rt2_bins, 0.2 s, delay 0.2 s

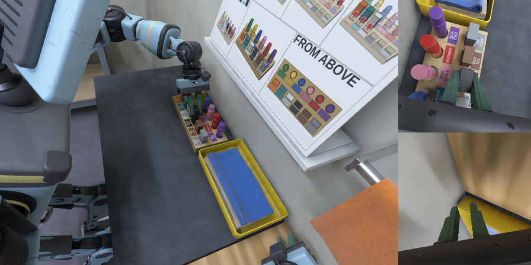R 656 -385 866, 62 49 -61, -71 0 -71, 20. L 578 110 895, 0 -48 -87, -100 -1 1, 19. Base. Camera 348 -407 1440, 29 58 -77, 93 -35 9

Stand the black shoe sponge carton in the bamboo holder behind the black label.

0 128 128 128 128 128 128 210 129 127 125 128 128 128 219 128 128 128
